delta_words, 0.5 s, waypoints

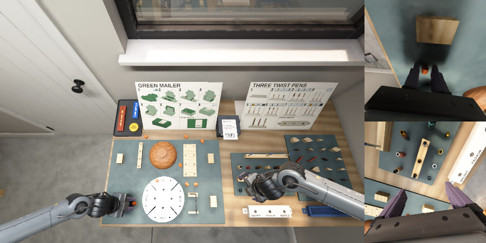R 299 823 3, 0 100 0, 51 0 -86, 94. L -251 920 -74, 34 94 -4, 12 0 99, 30. Base. Head 0 69. Camera 1813, 0 93 36, 100 0 0

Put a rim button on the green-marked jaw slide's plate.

R right 0 L down 8 away 1 tipaway 0 close 30
